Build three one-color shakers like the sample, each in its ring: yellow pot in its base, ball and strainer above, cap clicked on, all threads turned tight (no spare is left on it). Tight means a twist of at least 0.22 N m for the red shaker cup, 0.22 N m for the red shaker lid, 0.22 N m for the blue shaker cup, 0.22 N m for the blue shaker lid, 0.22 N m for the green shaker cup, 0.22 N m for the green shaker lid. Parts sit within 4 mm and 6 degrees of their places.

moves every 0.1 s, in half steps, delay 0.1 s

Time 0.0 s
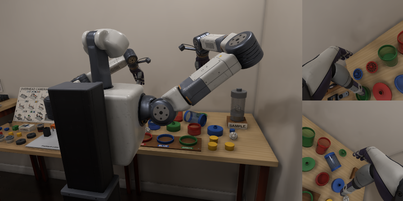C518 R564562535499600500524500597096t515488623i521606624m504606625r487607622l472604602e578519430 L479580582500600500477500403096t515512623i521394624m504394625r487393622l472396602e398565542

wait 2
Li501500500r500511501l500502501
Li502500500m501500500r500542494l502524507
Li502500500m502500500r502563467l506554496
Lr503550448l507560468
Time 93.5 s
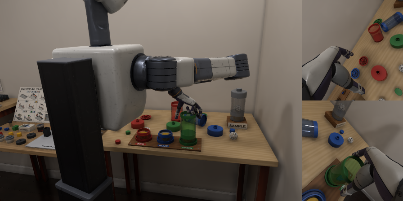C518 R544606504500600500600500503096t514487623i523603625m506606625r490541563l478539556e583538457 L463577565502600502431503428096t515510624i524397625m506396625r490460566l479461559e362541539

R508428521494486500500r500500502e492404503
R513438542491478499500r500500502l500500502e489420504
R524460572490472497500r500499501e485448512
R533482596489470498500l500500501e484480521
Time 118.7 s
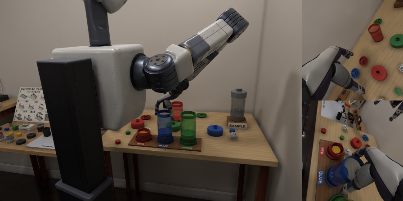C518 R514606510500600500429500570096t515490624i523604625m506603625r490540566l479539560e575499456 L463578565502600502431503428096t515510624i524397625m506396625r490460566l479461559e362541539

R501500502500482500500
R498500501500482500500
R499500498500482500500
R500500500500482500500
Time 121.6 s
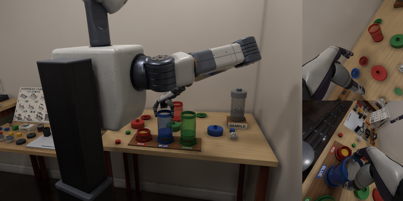C518 R514606510500600500407500537072t515505625i524591626m506592625r490540564l479539558e587523448 L463578565502600502431503428096t515510624i524397625m506396625r490460566l479461559e362541539

R500514500500508500500r500500497
R500514500500520500500r500500497l501501498
R502512499500528500500i499484500m500483498r500500497l500500498
R503512501500530500500e487454511
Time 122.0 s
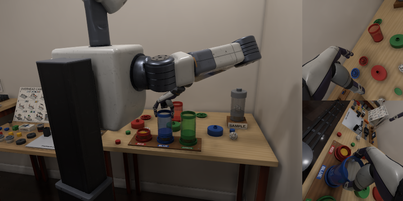C518 R514606510500600500410500543071t515504624i524589625m506591625r490540560l480539555e586522448 L463577564502600502431503428096t515510624i524397625m506396625r490460566l479461559e362541539

R503512501498530501500t503535496r500501498l500500498e480444520
R502512499498530501500e470434528
R504512499498530501500e471444526
R500512496498534501500i498484500r499501499l500501499
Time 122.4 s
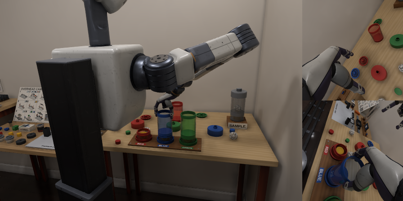C518 R514606510500600500420500560071t515504624i525590625m507591625r491541558l479539553e583511451 L463577564502600502431503428096t515510624i524397625m506396625r490460566l479461559e362541539

R500512496498546501500
R503512497500556500500
R506512498500560500500t505535496r500501499l500501499
R502512499500574500500e516588490
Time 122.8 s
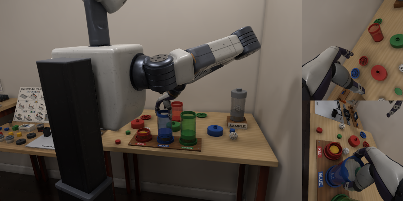C518 R513606510500600500441500581071t513504624i524590625m506592625r490541557l479540552e586518448 L463578565502600502431503428096t515510624i524397625m506396625r490460566l479461559e362541539

R500512500500592500500e498584518
R500512500500606500500e483576547
R501510497500608500500e465564573
R501510497500606500500e451554586
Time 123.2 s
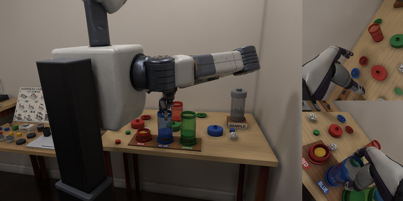C518 R513606510500600500495500600071t514505624i524590625m506592625r490542556l478541551e586533450 L463578565502600502431503428096t515510624i524397625m506396625r490460566l479461559e362541539

R499512498500608500500e440558590
R499512498500608500500e432556587
R499512498497608499500e429526586
R499512496497608499500e425480587
